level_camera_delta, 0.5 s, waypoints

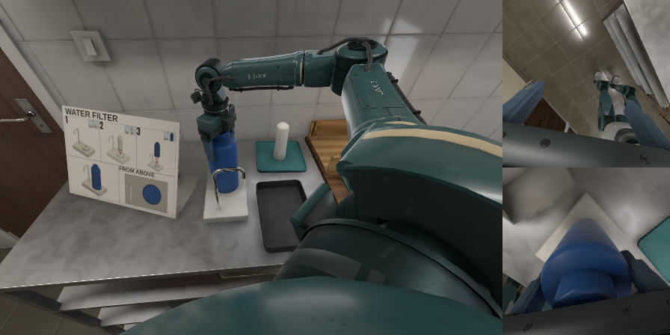R -90 369 481, 0 100 0, 49 0 87, 91. L -530 38 -113, 0 100 0, 67 0 74, 110. Base. Head -48 43. Camera 559, 0 68 73, 100 0 0

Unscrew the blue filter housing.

R500500500500497500514 L500500500 B500500500 E501500
